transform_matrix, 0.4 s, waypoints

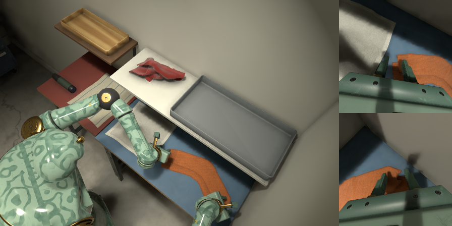R 690 -379 823, 63 -9 -78, -22 -97 -7, 46. L 584 -17 842, 58 26 -77, 50 -86 8, 36. Base. Camera 294 -427 1960, 32 43 -84, 85 -52 5
right matrix: 0.748 -0.223 0.625 0.690 -0.215 -0.972 -0.090 -0.379 0.628 -0.067 -0.775 0.823; gripper: 0.046
left matrix: 0.643 0.498 0.581 0.584 0.432 -0.863 0.261 -0.017 0.632 0.083 -0.771 0.842; gripper: 0.036
base: 0.000 0.000 0.000

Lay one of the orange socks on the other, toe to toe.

right matrix: 0.748 -0.222 0.625 0.690 -0.214 -0.973 -0.089 -0.379 0.628 -0.067 -0.776 0.823
left matrix: 0.644 0.501 0.578 0.582 0.433 -0.862 0.265 -0.013 0.631 0.080 -0.772 0.846
